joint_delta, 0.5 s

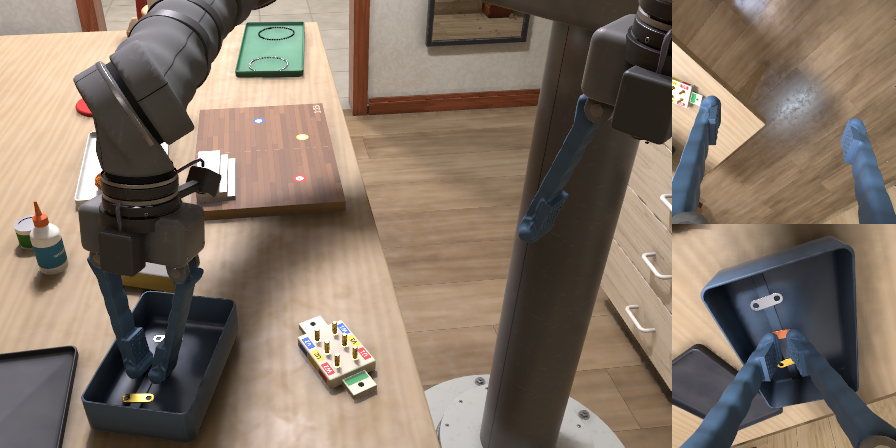R joints 72 10 -76 52 94 -90 38, 708 -58 843, 18 10 -98, -49 87 0, 7. L joints 90 54 -81 109 135 -123 98, 495 266 1025, 0 0 -100, 0 100 0, 124. Camera 907 399 1327, -57 -59 -57, -71 70 0

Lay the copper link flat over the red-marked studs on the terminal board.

R501506507508510492459523
